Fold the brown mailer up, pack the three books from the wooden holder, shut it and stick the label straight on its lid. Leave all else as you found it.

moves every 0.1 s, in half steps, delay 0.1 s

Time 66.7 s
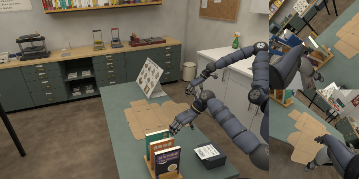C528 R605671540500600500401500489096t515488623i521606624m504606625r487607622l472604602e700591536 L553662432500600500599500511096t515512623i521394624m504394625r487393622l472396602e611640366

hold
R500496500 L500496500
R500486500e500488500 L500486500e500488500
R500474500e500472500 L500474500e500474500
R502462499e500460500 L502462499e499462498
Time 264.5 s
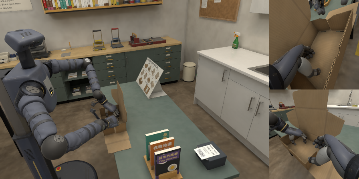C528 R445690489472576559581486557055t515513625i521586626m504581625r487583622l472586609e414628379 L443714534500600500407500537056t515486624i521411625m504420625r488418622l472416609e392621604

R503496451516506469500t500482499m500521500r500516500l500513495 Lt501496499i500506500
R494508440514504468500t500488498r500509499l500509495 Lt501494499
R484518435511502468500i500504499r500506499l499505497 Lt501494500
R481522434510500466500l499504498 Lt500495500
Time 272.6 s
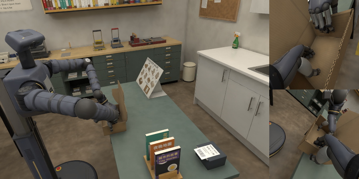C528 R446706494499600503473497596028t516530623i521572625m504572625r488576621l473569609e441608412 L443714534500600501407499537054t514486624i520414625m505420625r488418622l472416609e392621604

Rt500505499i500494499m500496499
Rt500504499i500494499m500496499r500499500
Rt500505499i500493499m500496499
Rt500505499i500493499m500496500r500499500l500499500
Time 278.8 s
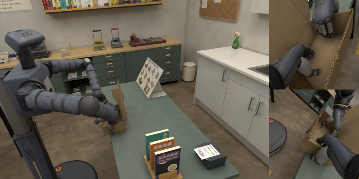C528 R446713495500600498473502596021t515531623i521566624m504567624r488566621l473569609e443609419 L443714534500600501407499537054t513487624i520414625m504421625r488418622l472416609e392621604

R501500506505500501500
R502498503511500503500
R503496501515500505500
R503496498516500504500m500497499r500497499
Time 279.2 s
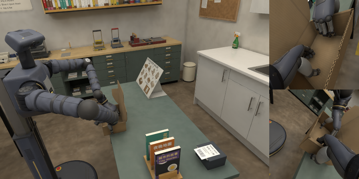C528 R446713494499600503473497596019t515532623i521566624m504567624r488566621l473569609e442611416 L443714534500600501407499537054t513487624i520414625m504421625r488418622l472416609e392621604

R504494500516500504500t503527489i500486496m500493498l500497500
R504492500514500503500i500485496l500496500
R504492500514500503500t502525490r500496499
R504490500514500503500t502524490i499486496m500494499l500497500
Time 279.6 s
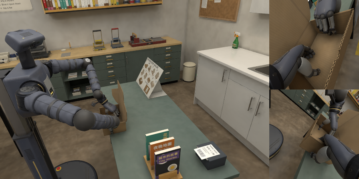C528 R446713493496599513473487595011t515537622i521563624m504564623r488564620l473566609e438619408 L443714534500600501407499537054t513487624i520414625m504421625r488418622l472416609e392621604

R504490502511500503500t502524490m500494499l500497500
Ri499487495r500497500
Rt502524489i500487495m501494498r500499500
Rl500498500
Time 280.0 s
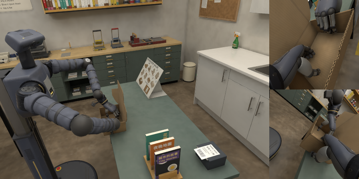C528 R446713493495598518473482595006t515539622i520560624m504561624r488561620l473564609e436623404 L443714534500600501407499537054t513487624i520415625m505421625r488418622l472416609e392621604

Rt503525489i500488496r500499500
R503492505
Rt502526488m500496499l500498500
R502496508495500499500m500495499r500499500
R502498511489500497500i499488496
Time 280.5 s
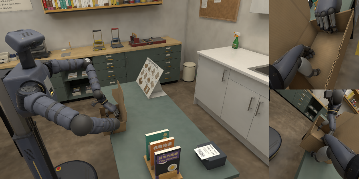C528 R446713493495598517473482595004t515539623i521558624m505559623r488560620l473562609e436622404 L443714534500600501407499537054t513487624i520415625m505421625r488418622l472416609e392621604

R502502511486502497500m500495498l500498499
R502506511484502496500r500499500
R502508511484500496500l500499500
R502512511484500496500
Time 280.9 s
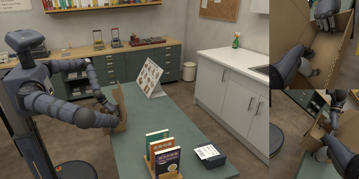C528 R446713493498600507474492596004t515539623i521558624m504558624r488560620l473560609e440616410 L443714534500600501407499537054t513487624i520414625m504421625r488418622l472416609e392621604

Rr500499500
hold
hold
R503510505 L489484504t502492499i501504500m500502500r500505500l500504500
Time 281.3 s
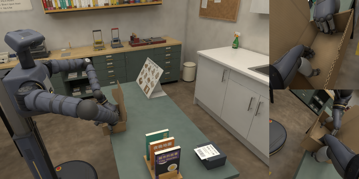C528 R446713493500600500474500596004t515539623i521557624m504558623r488559620l473560609e442611415 L443714534500600501407499537054t513487624i520414625m504420625r488418622l472416609e392621604

R503508505 L484442505500504504500t503481497i501510500m500505499l500505500e494448517
L491416508499516498500t503470493i500516499m500509498e489420525
L486422511496528498500t502474493i499515498m500510498r500505500l500505500e483416526
Rm500495498r500498500l500499500 L485442514496534498500t499510503i500503501m500502502
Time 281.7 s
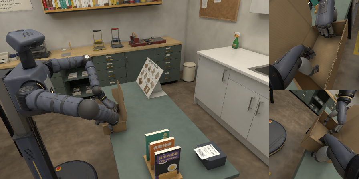C528 R447713494499600500473499596004t515539623i521558624m504559623r488559621l473560609e442611415 L440704535499600501409499542029t516469622i521424625m504425624r488422622l472420609e391612607

L487458517496536498500t499513505i500499501m500498502r500505500l500504500e480440517
L488470519496536498500t499518505m500498502e480450514
Rr501497499l500499500 L488474519495536499500t500507501i500501500m500501500r500503500l500503500e489446502
R499508498 L487478517495536499500r500501500l500502500e502428485
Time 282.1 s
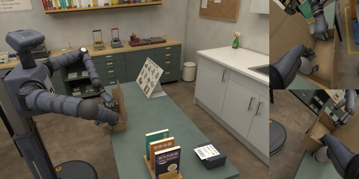C528 R447713494500600501473499596004t515540623i521558624m504559623r487559621l473559609e442611415 L437693538501600498423502564030t515473624i521429625m504427625r488428622l473425609e386599612

L490482518496534498500e514418468
L495490515499522498500e511444475
Le504482491
hold
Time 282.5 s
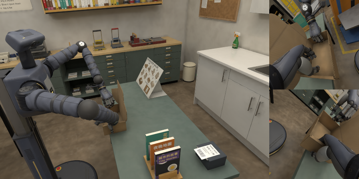C528 R447713494500600501473499596004t515540623i521558624m504559623r488559621l473559609e442611415 L435689541503600495439506579033t515477624i521430625m504429625r488429622l473427609e387586608

Le493510511
Le486522520
Le482532525
Le476540531
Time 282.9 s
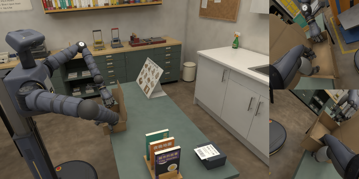C528 R447713494500600501473499596004t515540623i521558624m504559623r488559621l473559609e442611415 L435689541502600495440505579033t515477624i521430625m504429625r488429622l473427609e386588610

Rt503525489i500489496m500494497r500497499l500499500 Le471552534
L500500500e468558533
Le472556526
R499508498498500501500 Le471558525
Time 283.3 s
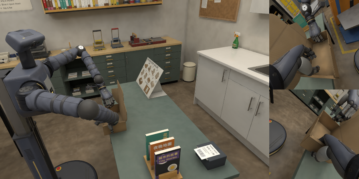C528 R447713494500600501473499596004t515540623i522558624m504559623r488559621l473559609e442611415 L435689541502600495440505580033t515477624i521430625m504429625r488429622l473427609e380598616

Re501504506 Le472560519
Le473562514
Le474558511
Le475556508
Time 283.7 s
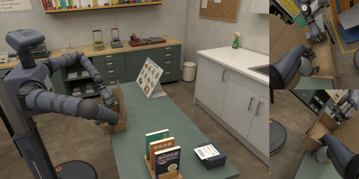C528 R447713494499600500473500596004t515540623i522558624m504559623r488559621l473559609e442611416 L435689541502600495440505580033t515477624i521430625m504429625r488429622l473427609e374610620

Lr500501500e474554507
L497500507497510499500t500497500i500501500m500501500e474548504
L492496519497524499500t500493499i500503500m500502500
Rr500496498l501499499 L489496528496532498500t500498500i500501500m500501500
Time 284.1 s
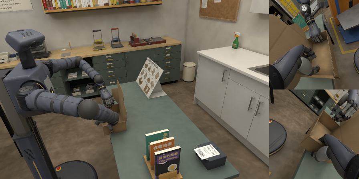C528 R447713494499600500473500596004t515540623i522558625m504559623r488559621l473559609e442611416 L434689542502600495442506581032t515477624i521430625m504429625r488429622l473427609e369622621

L489498532495536496500t500501500l500501500
L487512533495538496500
L487528536496538498500m500501500r500501500
L490554530496528498500t500498500i500501500r500502500l500503500
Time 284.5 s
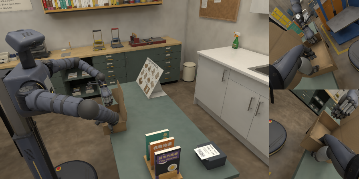C528 R447713494499600500473500596004t515540623i522558624m504559623r487559620l473559609e442611416 L432689548503600491464509593029t515475624i521431625m504430625r488430622l473427609e365623623

L496584516499516498500t500491498i500504499m500502499r500503500l500504500
L499594505t500499500i500501500m500501500l500503500
L498584501500502500500t501492498i500505499m500503499e509536483
L498556501t500503502i500500501m500502501
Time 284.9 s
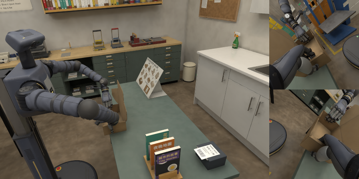C528 R447713494499600500473500596004t515540623i522558624m504559623r487559620l473559609e442611416 L430705552502599489478511597022t515470623i521433625m504432625r488432622l473431609e364632621

L500524500t500496500i500502500m500501500
Lt499504501i500498500m500499500
Lt500501500i501500500m500501500l500501500
Rt502524489i499490496l499500500 Lt500498500i500503500m500504500r500505500l500505500
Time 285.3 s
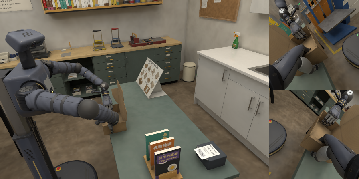C528 R447713494499600500473500596004t515540623i522558624m504559623r487559620l473559609e442611416 L430712552502599489478511597021t515470624i521434625m504433625r488433622l473431609e365635619

hold
Lt500497500i500504500m500504500r500505500l500505500
Lt500497500i500504500m500504500r500505500l500505500
Lm500504500r500505500l500505500
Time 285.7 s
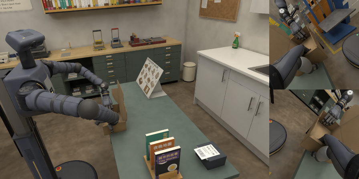C528 R447713494499600500473500596004t515540623i522558624m504559623r487559620l473559609e442611416 L430712552502599489478511597014t515467624i521438625m504438625r488438622l473437609e365635619

Lt500497500i500504500m500504500r500505500l500505500
Lt500501500i500504500m500504500r500505500l500505500
Li500504500m500504500r500505500l500505500
L500502500i500501500m500505500r500501500l500505500
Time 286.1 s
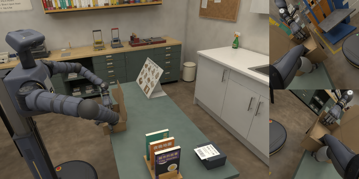C528 R447713494499600500473500596004t515540623i522558624m504559623r487559620l472559609e442611416 L430712552502599489478511597009t515467624i521442625m504443625r488444622l473443609e365635619

Lt500501500i500499500m500505500r500499500
L501502502t500499500i500501500m499500500r500501499l500501500
Rm501493497l501499500 Lt501487496i500507498m500502498r500502499l500502499
Lt502475491i499513495m500505496r500503499
Lt503470486i499516493m501508495r500504498l501503499
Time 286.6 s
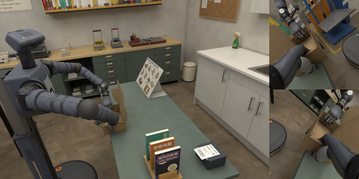C528 R447713494499600500473500596004t515540623i522558624m504559623r487559620l473559609e442611416 L430712552502599489478511597006t515466624i521444625m504445625r488445621l472446610e365635619

Lt503472487
Lt503472487i499516493m500509496r501504498
hold
hold
L500502500503498501500m501508496
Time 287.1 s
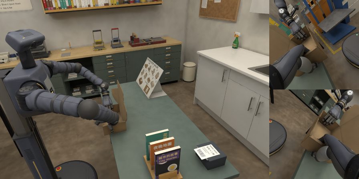C528 R447713494499600500473500596004t515540623i522558624m505559623r487559620l473559609e442611416 L430712552502599489479511597003t516464623i522445625m503446625r488446621l472446609e365635619

L500504500508498502500
L500508500511498503500
L500510500511500503500
L500512500512500504500
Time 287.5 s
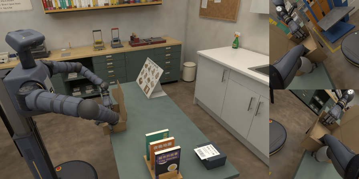C528 R447713494499600500473500596004t515540623i522558624m505559623r487559620l473559609e442611416 L430712552502600494478506597003t516464623i522446625m504446625r488446621l473446609e367634619

L500516500512500504500
L501516502509498504500
Ri499490497r501495498l500499500 L499516503
Lt503471487m501507497r500502499
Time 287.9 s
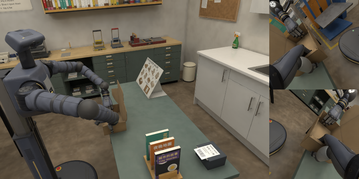C528 R447713494500600500473500596004t515540623i522558624m505559623r487559620l473559609e442611416 L430712552500600502478498598003t516464624i522446625m504446624r488447620l473448609e370632618

L500516504501500502500
hold
hold
R499490498 L498496504
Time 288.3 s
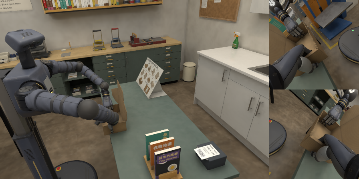C528 R447713494500600500473500596004t515540623i521559625m505559623r488559620l473559609e442611416 L430712552499600502478498598003t516465624i522446625m504446624r488447620l473448609e370632618

R499472498 L498476504
R502458499i499488496m500491497l500498499 L501458502
R501458497 L500454500e499472510
R500474496 L498468501
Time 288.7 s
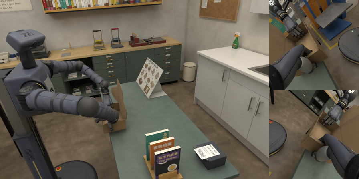C528 R447708494499600500473500596004t515540623i521559625m505559624r488559621l473559609e442606415 L430708552499600502478497598004t516464624i522446625m504446624r488446620l473448609e370630619

R501492497
hold
hold
B501500500
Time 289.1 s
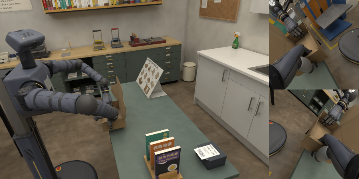C528 R447705494499600500473500596004t515540623i521559625m505559624r488559621l473558609e442604414 L430704552499600502478497598004t516464624i522446625m504446625r488446620l473447609e370627620

Rt502524489m500491495l500499500 B507500497
B519500492
B532500489
B544500489
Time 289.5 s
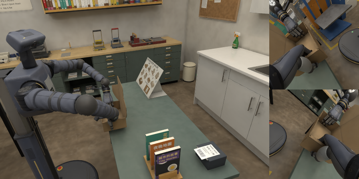C528 R449704492500600500475500597004t515540623i521559625m504559624r488559621l473559609e443604413 L434703550499600502481498598004t516464624i522446625m504446625r488446620l473447609e376627620

B553500485
B560500481
R501500497 Li497517492m500507497 B563500478
L499500498 B562500477
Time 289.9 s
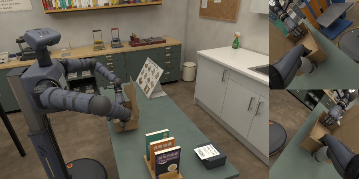C528 R471705490499600500481500598004t515540623i521559625m504559624r488559621l473559609e460604411 L459704549499600502487498599004t516464624i522446625m504446625r488446620l473447609e405627622

R501502495 B558500477
Li503515493 B551500479
B541501482
L495498503 B529501488
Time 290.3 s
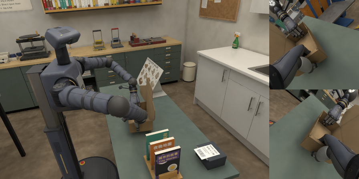C528 R496705485499600500488500599004t515540623i521559625m504559623r488559620l473559609e478604408 L488704546499600502494497600003t515464624i518446624m504446625r488446621l472447609e439627622

B516501492
hold
hold
R496498498
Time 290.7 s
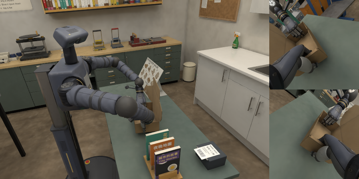C528 R504705484499600500490500600004t515540623i521559625m504559623r488559621l473559609e484604407 L497704544499600502496497600003t516464624i521445625m504446625r488446621l473447609e449627622

hold
hold
hold
hold
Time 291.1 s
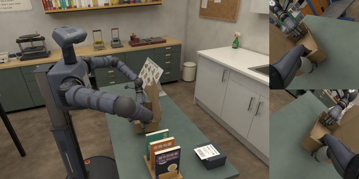C528 R503705484499600500490500600004t515540623i521559625m504559623r488559621l473559609e484604406 L497704544499600503496497600003t516464624i521445625m504446625r488446621l473447609e449627621

Lt502471487i499516493l499502499
hold
hold
R501512483499498498500 L501512483500498500500 B500500500
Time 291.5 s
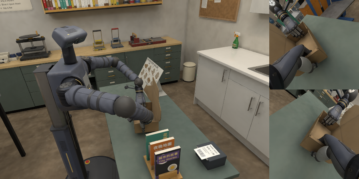C528 R503704484499600500490500600004t515540623i521559625m504559623r488559621l473559609e484604406 L496704544499600503496497600003t516464624i521445625m504446625r488446621l472448609e449627621

R501522467 L500524469499494498500
R500530469 L501530474
R500532484t502524490m500490495r500495497 L500530488
R501530495499500498500 L500528500
